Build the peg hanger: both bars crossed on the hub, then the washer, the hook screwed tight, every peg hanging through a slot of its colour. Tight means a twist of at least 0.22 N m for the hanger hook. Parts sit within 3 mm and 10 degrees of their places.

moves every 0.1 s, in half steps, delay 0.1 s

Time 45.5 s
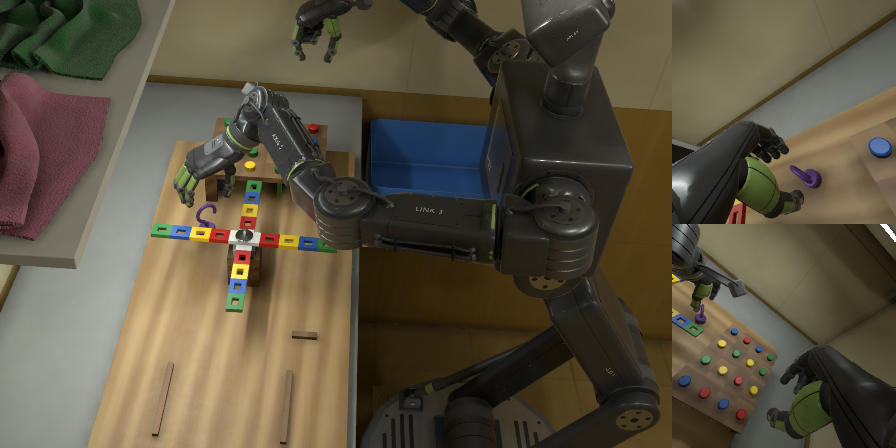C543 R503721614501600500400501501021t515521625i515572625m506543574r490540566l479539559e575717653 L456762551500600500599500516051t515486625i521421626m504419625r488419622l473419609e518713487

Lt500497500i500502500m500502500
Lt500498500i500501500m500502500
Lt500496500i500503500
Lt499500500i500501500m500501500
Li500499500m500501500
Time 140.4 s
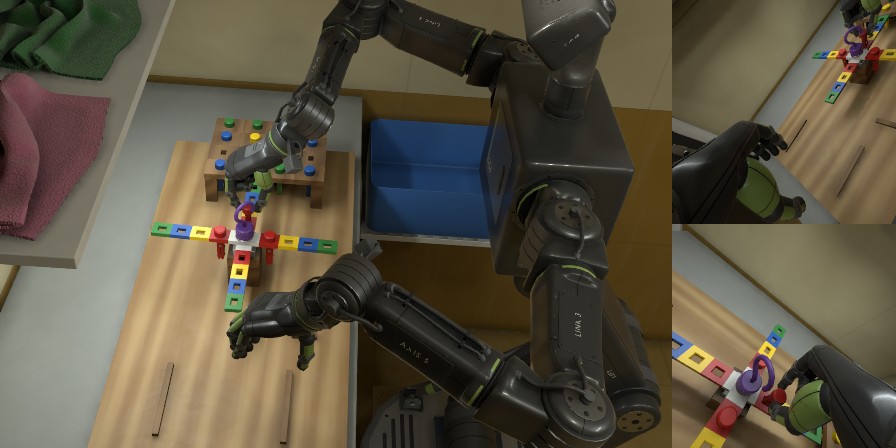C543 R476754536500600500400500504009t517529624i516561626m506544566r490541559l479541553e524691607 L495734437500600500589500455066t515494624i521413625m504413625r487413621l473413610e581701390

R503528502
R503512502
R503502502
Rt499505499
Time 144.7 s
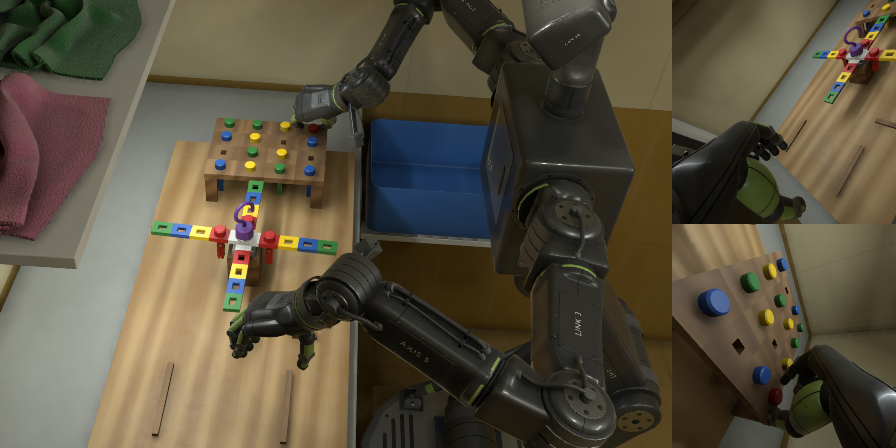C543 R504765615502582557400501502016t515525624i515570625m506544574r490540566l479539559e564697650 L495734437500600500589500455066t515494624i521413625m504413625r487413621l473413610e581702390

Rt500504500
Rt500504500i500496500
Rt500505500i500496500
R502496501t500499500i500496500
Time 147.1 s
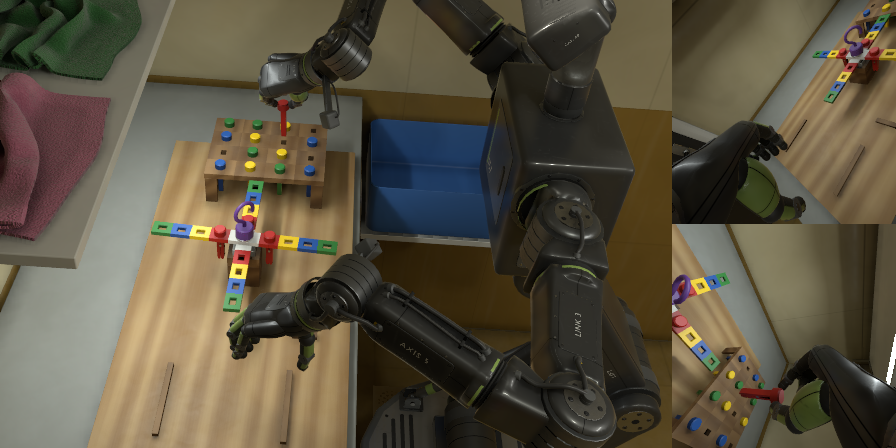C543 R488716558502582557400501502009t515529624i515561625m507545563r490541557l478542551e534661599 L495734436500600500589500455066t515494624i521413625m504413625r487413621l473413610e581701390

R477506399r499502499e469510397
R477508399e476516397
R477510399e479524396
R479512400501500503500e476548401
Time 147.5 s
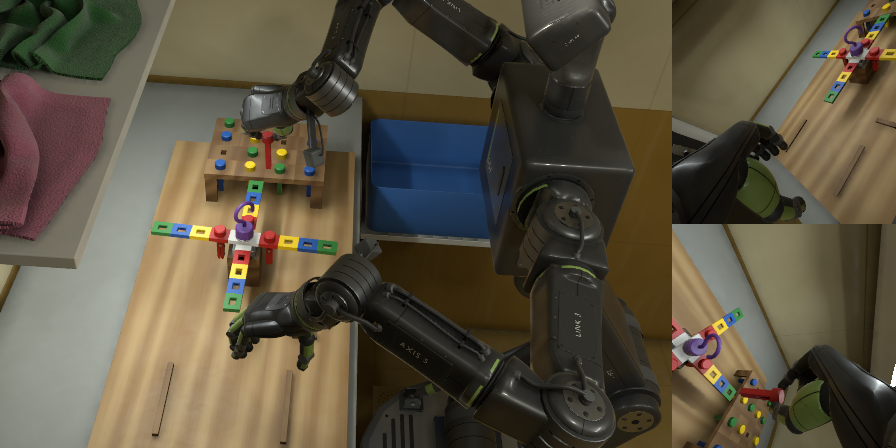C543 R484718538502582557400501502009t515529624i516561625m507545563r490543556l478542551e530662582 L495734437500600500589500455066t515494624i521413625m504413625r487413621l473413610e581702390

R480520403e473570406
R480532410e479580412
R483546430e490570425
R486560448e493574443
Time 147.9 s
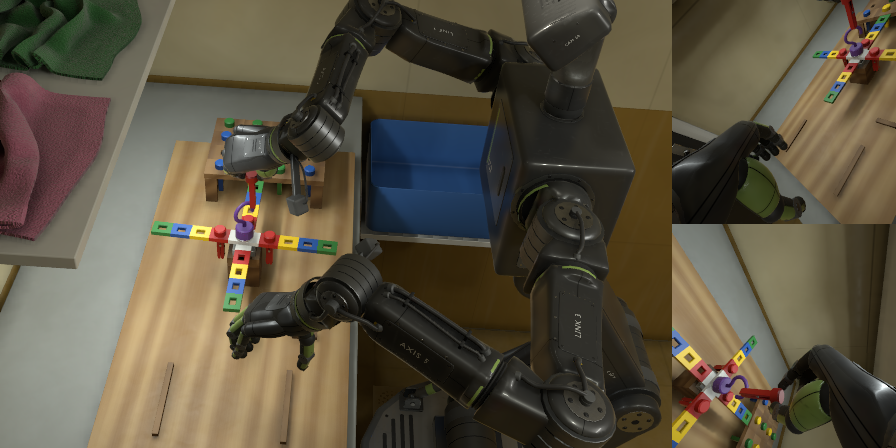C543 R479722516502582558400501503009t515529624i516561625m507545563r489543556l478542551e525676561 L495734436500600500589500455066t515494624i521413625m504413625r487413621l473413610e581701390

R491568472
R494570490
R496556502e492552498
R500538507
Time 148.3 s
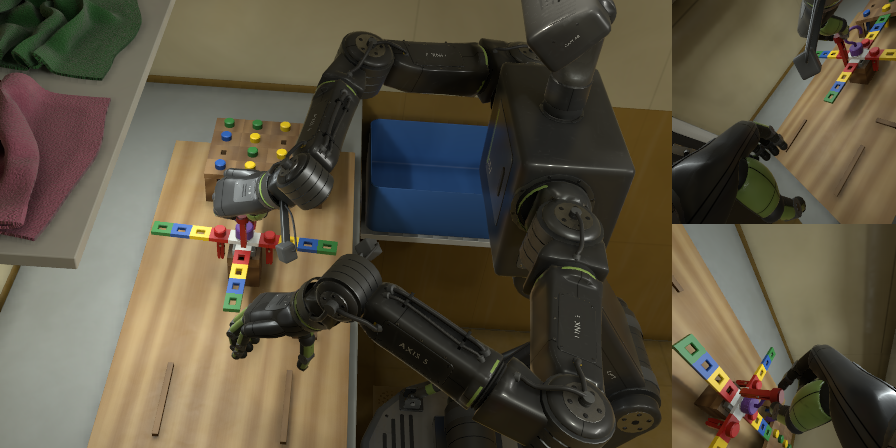C543 R476739509502581558400500503009t515529624i516561625m507545563r489543556l478542551e523692553 L495734437500600500589500455066t515494624i521413625m504413625r487413621l473413610e581701390

R501520505
R502504504
R503498502
R503496502497500501500
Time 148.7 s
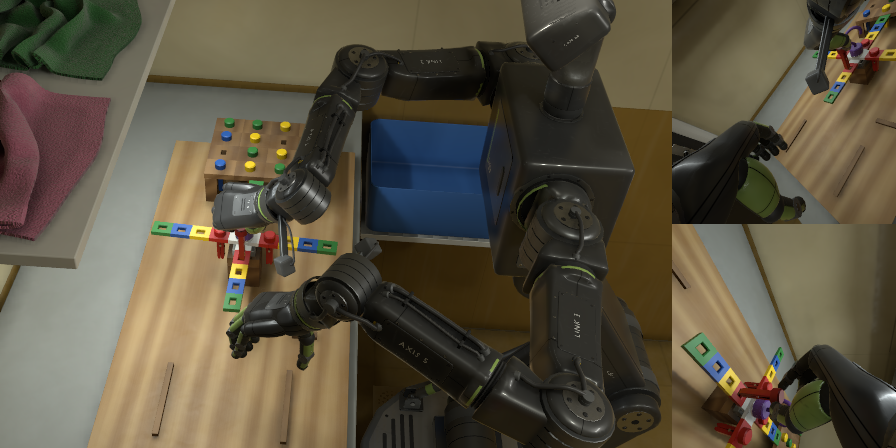C543 R475743509502581558400500503009t515529624i516561625m507545563r489543556l478542551e522694554 L495734437500600500589500455066t515494624i521413625m504413625r487413621l473413610e581701390

hold
R502498504500500500500
hold
R501502505
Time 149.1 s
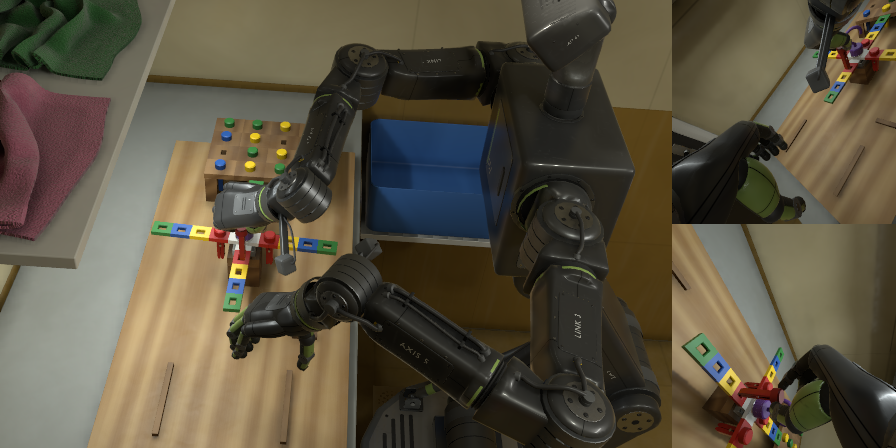C543 R475743509502582557400500503009t515529624i516561625m507545563r489543556l478542551e522694554 L495734437500600500589500455066t515494624i521413625m504413625r487413621l473413610e581701390

R501504510
R500506512
R501506510
R501506510
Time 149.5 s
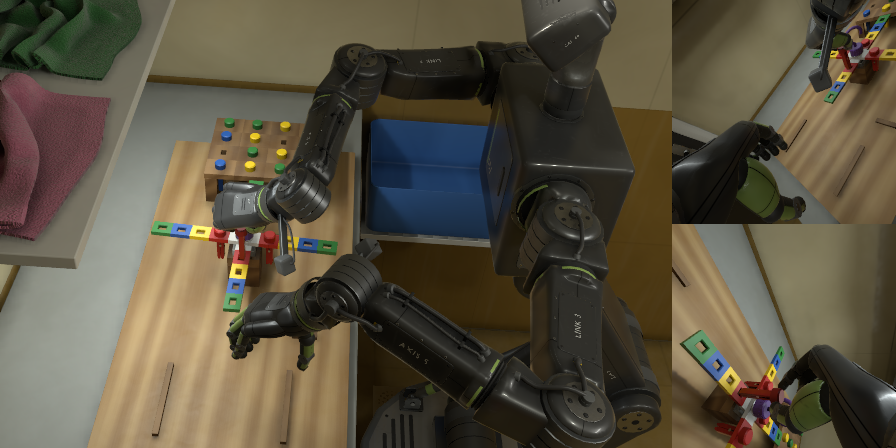C543 R475744511502582558400500503009t515529624i516561625m507545563r489543556l478542551e521695556 L495734437500600500589500455066t515494624i521413625m504413625r487413621l473413610e581701390

R499504509
R498504511e498510503
R499504509e497518501
R502506504e498522499
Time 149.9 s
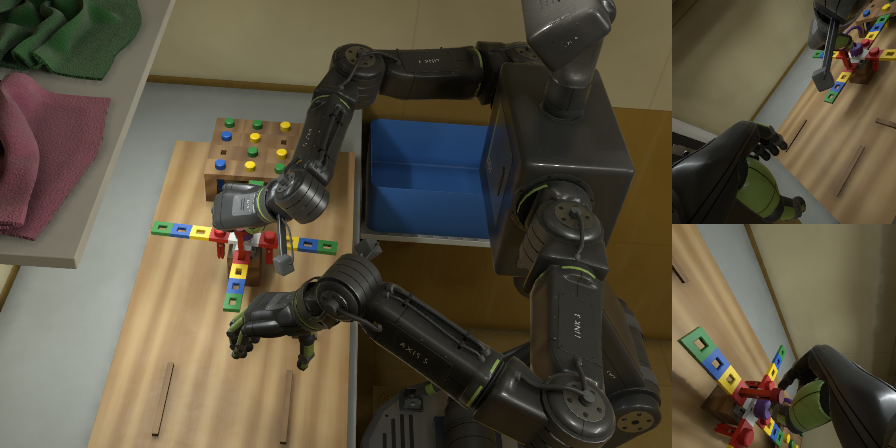C543 R475746512502582558400500503009t515529624i516561625m507545563r489543556l478542551e521696557 L495734437500600500589500455066t515494624i521413625m504413625r487413621l473413610e581701390

R504506500
R503506499
hold
R503500502
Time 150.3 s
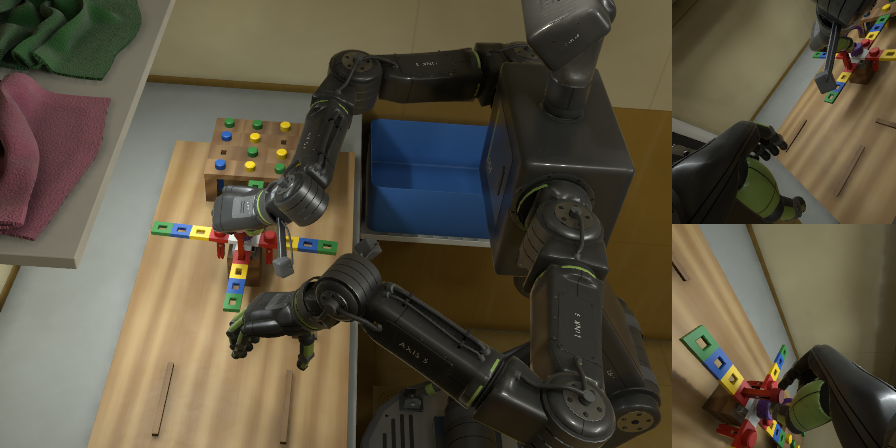C543 R475748512502582558400500503009t515529624i516561625m507545563r489543556l478542551e521699557 L495734437500600500589500455066t515494624i521413625m504413625r487413621l473413610e581701390

hold
hold
hold
hold
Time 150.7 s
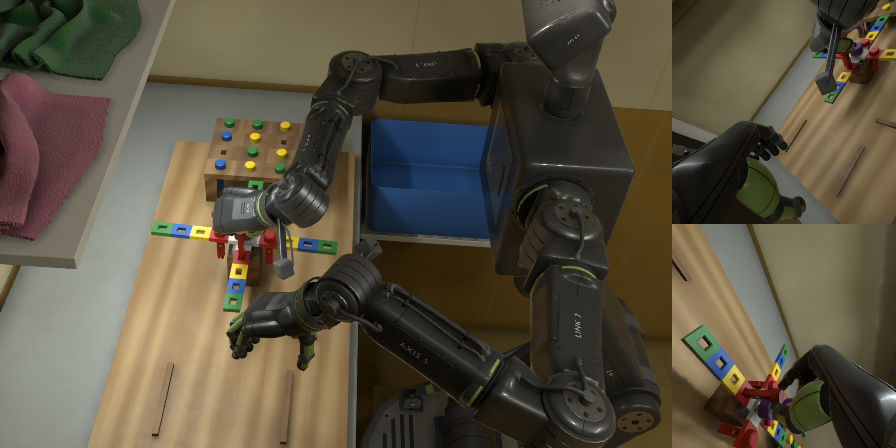C543 R475748512502582558400500503009t515529624i516561625m507545563r489543556l478542551e521699557 L495734437500600500589500455066t515494624i521413625m504413625r487413621l473413610e581701390

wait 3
R503510502
R505526503
R506542501
R506550501e503544499
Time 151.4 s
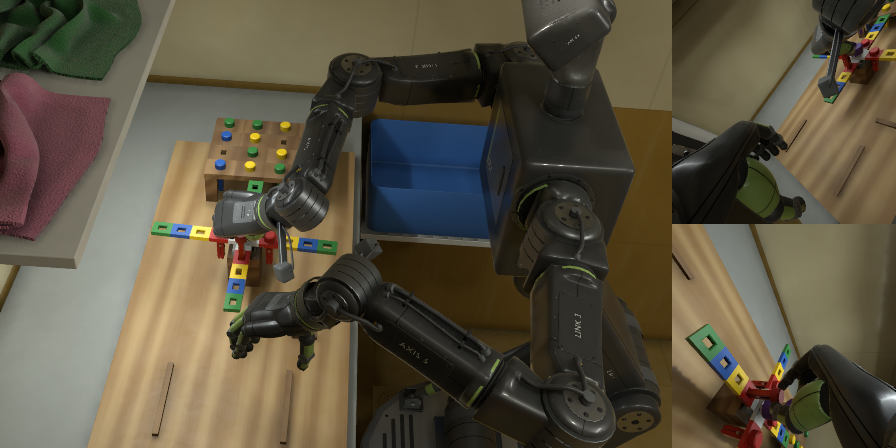C543 R475752512502582558400500503009t515529624i516561625m507545563r489543556l478542551e521703557 L495734437500600500589500455066t515494624i521413625m504413625r487413621l473413610e581701390

R504542500e504544498
R503528502
R503512502
hold
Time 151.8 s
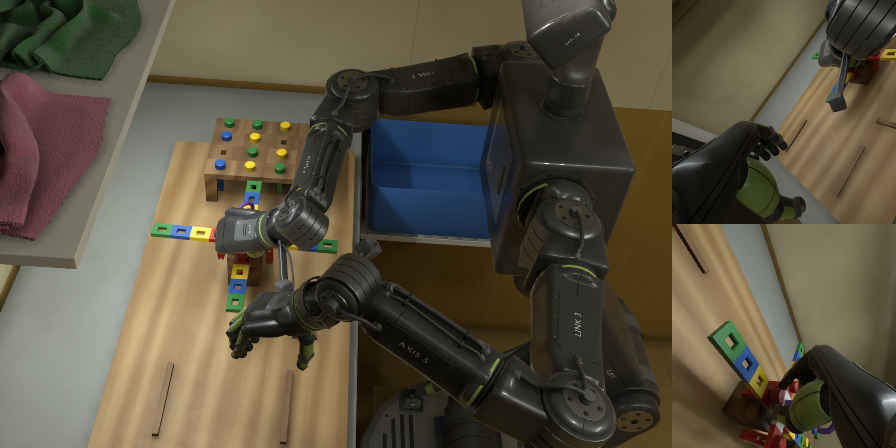C543 R475760512502582558400500503009t515529624i516561625m507545563r489543556l478542551e521709557 L495734437500600500589500455066t515494624i521413625m504413625r487413621l473413610e581701390

R503498502497500501500
hold
hold
R502496501t500509498i502490497
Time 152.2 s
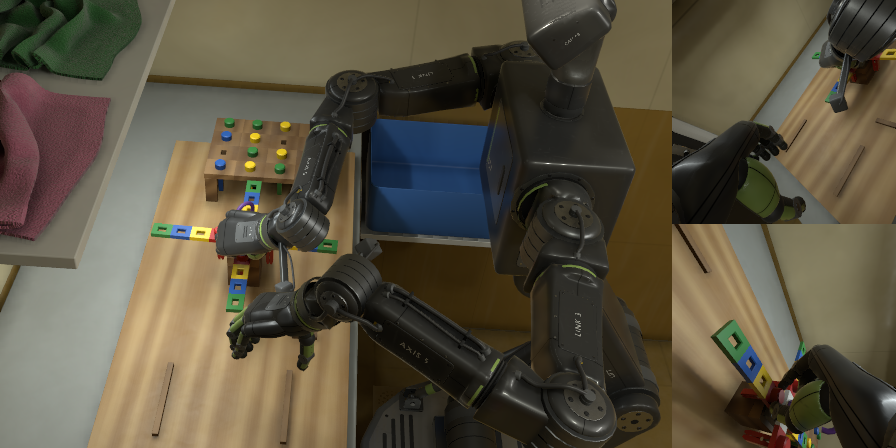C543 R475761512502582557400500503009t515530624i516561625m507545563r489543556l478542551e521709557 L495734437500600500589500455066t515494624i521413625m504413625r487413621l473413610e581701390

R502494501t500503499i501497499
Rt500499500i500501500
R503490502t500497500i499503500
R502478504t500495500i499505500
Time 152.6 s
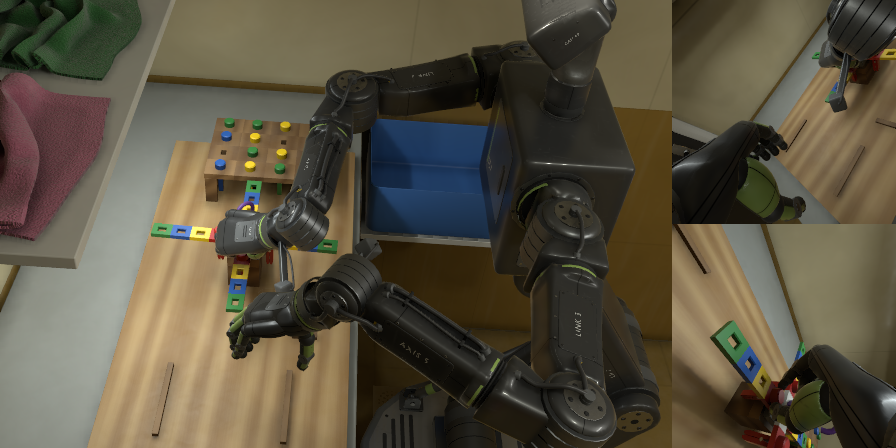C543 R475760512502582557400500503011t515528624i516563625m507545563r489543556l478542551e521709557 L495734437500600500589500455066t515494624i521413625m504413625r487413621l473413610e581701390

R503462506t500492500i499510500m500498503r500498504l500498504
R504436509t501495500i500508500m500499504r500499503l500499503
R503414511m500498508r500498507l501498506
R502406524m499499507r500500504l501500503
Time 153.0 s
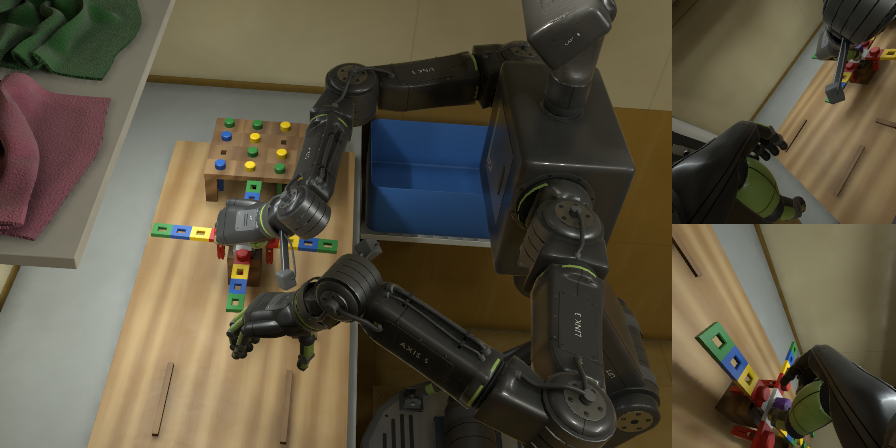C543 R476752513501582557400500503021t515522624i515571625m507544566r490542559l478540554e520705559 L495734437500600500589500455066t515494624i521413625m504413625r487413621l473413610e581701390

R501412542m499500506r500500504l500500503e498434536
R498444572496500500500r500500502l500500502e496438571
R494478598488500500500r500500502e498452605
R492508611487500499500m500501501e501480618
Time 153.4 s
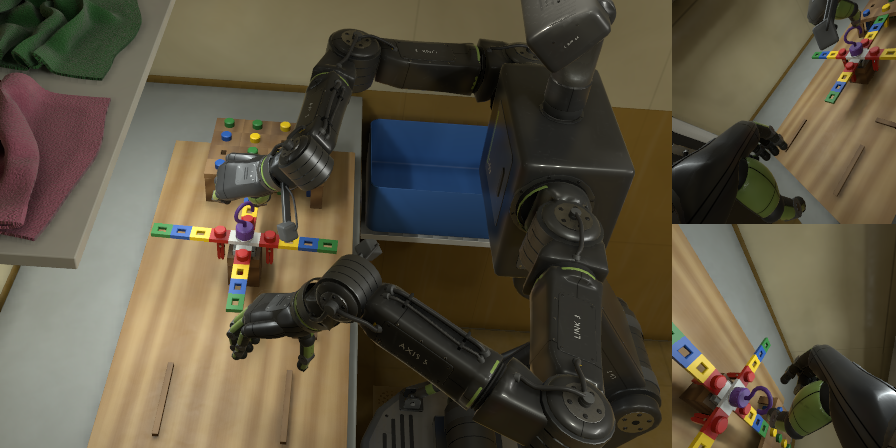C543 R475735524501584555400500502022t515521624i515573625m506543573r490541564l478540558e519690575 L495734436500600500589500455066t515494624i521413625m504413625r487413621l473413610e581701390

R493526613487500499500r500500501l501500501e507508617
R496534611487500499500r500499501e513524614
R498532607487500499500m500500501e523524612
R500530608488500500500r500499501e535520612
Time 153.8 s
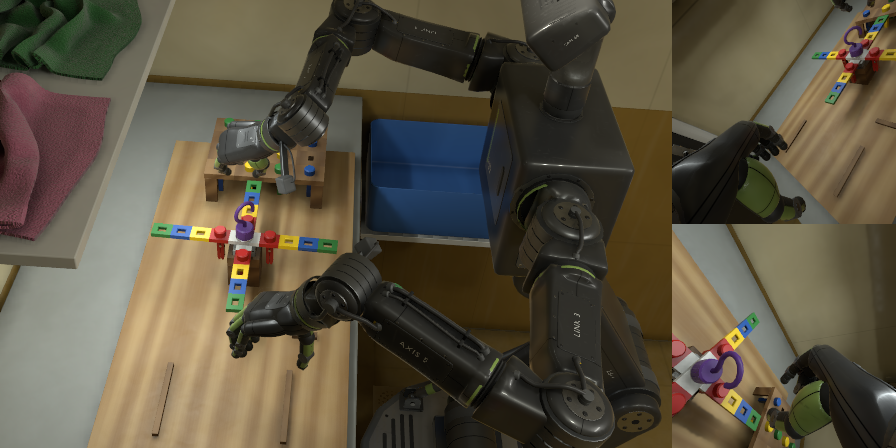C543 R473741548501589546400500502022t515521624i515573625m506544574r490541565l479540559e522693602 L495734437500600500589500455066t515494624i521413625m504413625r487413621l473413610e581701390

R503530610488500500500l500499501
R505536604487500499500
R502544593487500499500
R501556574488500500500
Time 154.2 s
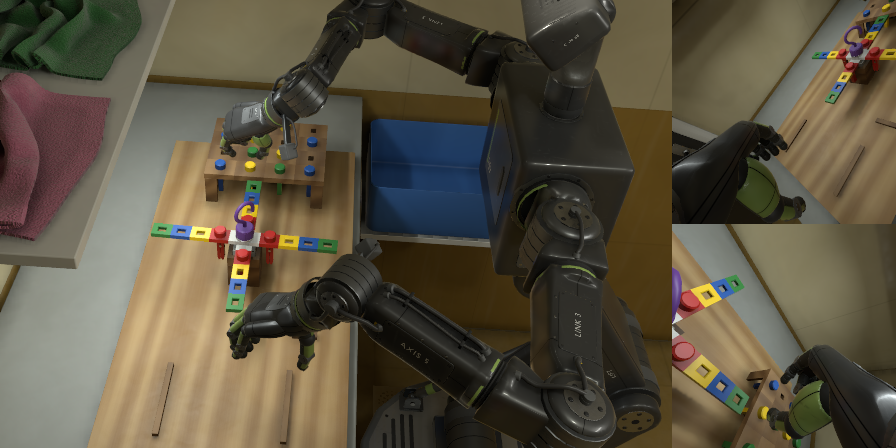C543 R473749570501593537400500502022t515521624i515573625m506543574r490540566l478539560e532699623 L495734437500600500589500455066t515494624i521413625m504413625r487413621l473413610e581701390

R502564552491498499500
R501556531
R500540516497500501500
R501518505
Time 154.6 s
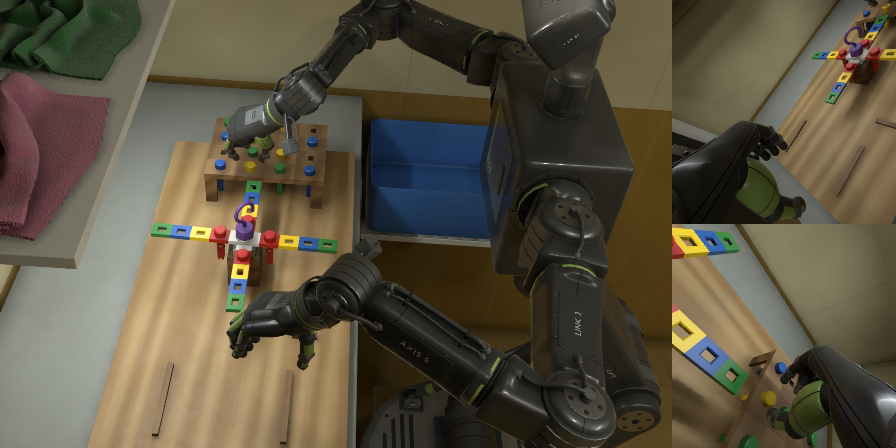C543 R473762580501595532400500501022t515521624i515573625m506543574r490540566l478539560e537706630 L495734437500600500589500455066t515494624i521413625m504413625r487413621l473413610e581702390

R503504502
hold
hold
R503504502t500505500i500495500
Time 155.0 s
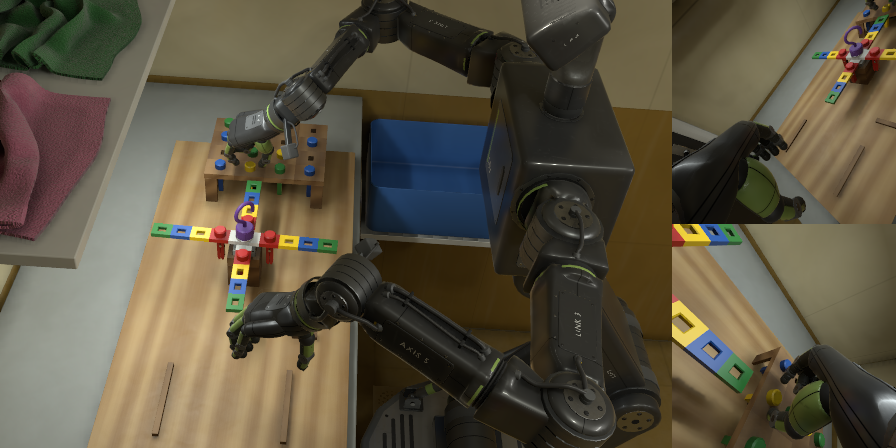C543 R473763580501595531400500502022t515521624i515573625m506543574r490540566l478539560e537706630 L495734437500600500589500455066t515494624i521413625m504413625r487413621l473413610e581701390

R503510502
R503508502t500505500
Rt500504500i500495500
Rt500504500i500495500
